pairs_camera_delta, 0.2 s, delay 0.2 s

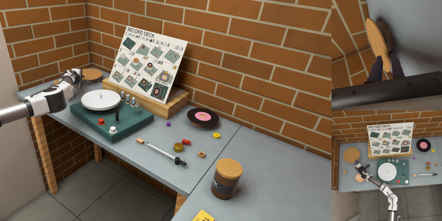R -524 -198 1508, 0 -10 100, -9 99 10, 20. Base. Camera 719, 8 -85 -52

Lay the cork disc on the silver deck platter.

position x=+0 y=-2 z=+25 rotation rx=+0.0 ry=+0.0 rz=+0.1 | base forward=+0 left=+0 turn_left=+0.0
